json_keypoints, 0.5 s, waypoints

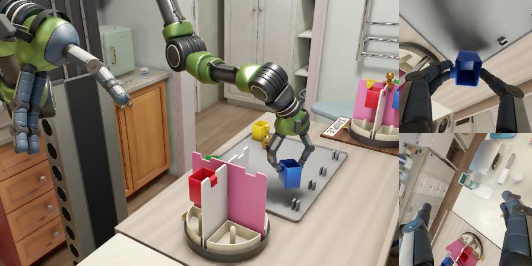R 631 -431 444, 65 -21 -73, -68 -59 -44, 126, tips 0 -75 146, 12 74 147, -12 74 147. L 661 144 125, 5 -8 -100, 65 76 -3, 48, tips 0 32 145, 12 -32 147, -12 -32 147. Base. Camera 1049 -656 629, -60 68 -43, 76 65 -3
{"right": {"points": [552.1, -405.8, 530.7, 680.1, -388.1, 475.5, 581.0, -474.5, 411.6], "thumb": [0.0, -74.9, 145.6], "index": [11.5, 73.6, 146.7], "middle": [-11.5, 73.6, 146.7]}, "left": {"points": [655.0, 154.2, 244.1, 682.8, 169.7, 123.6, 638.6, 118.7, 125.8], "thumb": [0.0, 32.1, 145.2], "index": [11.5, -32.5, 146.7], "middle": [-11.5, -32.5, 146.7]}, "base": [0.0, 0.0, 0.000]}

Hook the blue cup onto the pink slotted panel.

{"right": {"points": [552.4, -406.0, 530.4, 680.4, -388.4, 475.2, 581.4, -474.7, 411.3]}, "left": {"points": [676.0, 125.6, 297.4, 700.0, 129.0, 177.0, 694.0, 77.3, 185.9], "thumb": [0.0, 16.8, 141.5], "index": [11.5, -18.8, 143.8], "middle": [-11.5, -18.8, 143.9]}}
